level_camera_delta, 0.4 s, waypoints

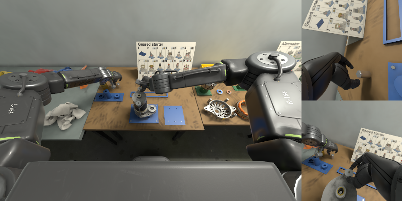R -55 415 353, -50 87 0, 1 0 100, 8, tips 9 27 103, 14 57 105, 6 37 53, -9 35 48, -18 35 43. L -251 554 541, -29 93 23, -62 0 -79, 21, tips 13 -16 104, 13 -63 106, 5 -37 63, -8 -34 56, -18 -33 50. Base. Head 0 56. Camera 621, 0 83 56, 100 0 0

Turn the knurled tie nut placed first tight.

R500501502501501500492t499499500i500501500m500500500r500500500l501499501 L499520502499499501499t500500500i500500500m500500500r500500500l500500500 B500500500 E500499
